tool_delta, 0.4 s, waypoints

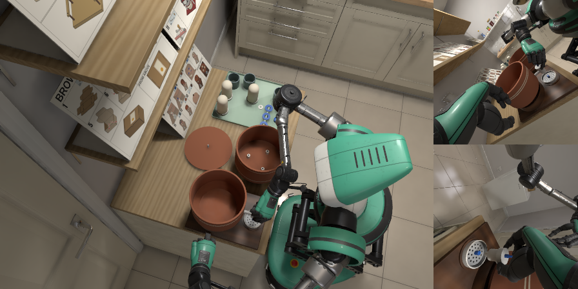R 146 1425 395, -49 87 8, -14 1 -99, 17, tips 15 24 124, 15 69 125, 6 44 68, -10 40 60, -21 40 55. L -40 1310 238, -11 95 29, -24 26 -94, 24, tips 15 -27 124, 24 -66 126, 7 -66 125, -10 -41 66, -22 -39 60. Base. Camera 1556, 0 90 43, 100 0 0

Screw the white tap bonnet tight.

R498502498544499578486t502511497i501490497m500500496r500501496l500500497 L500500500500500500501t500500500i500500500m500499500r500500499l500500500 B500499500
